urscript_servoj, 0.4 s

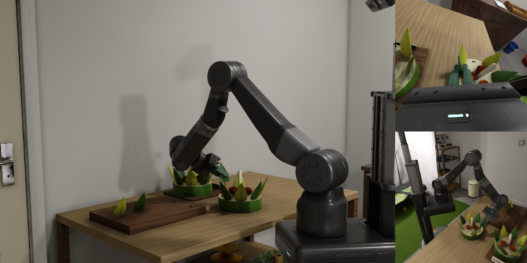R joints 44 58 79 -52 79 -66, 281 -512 114, -77 -34 -55, -58 72 37, 9. Torso joints 450. Base. Camera 536 1431 533, -8 -99 -13, -100 8 -1
servoj([0.7694, 1.0100, 1.3866, -0.9150, 1.3801, -1.1456])
rq_move(234)
set_torso([0.450])
set_base([0.000, 0.000, 0.0000])

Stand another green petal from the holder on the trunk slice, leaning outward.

servoj([0.7703, 1.0252, 1.3855, -0.9187, 1.3726, -1.1350])
rq_move(236)
set_base([0.000, 0.000, 0.0001])
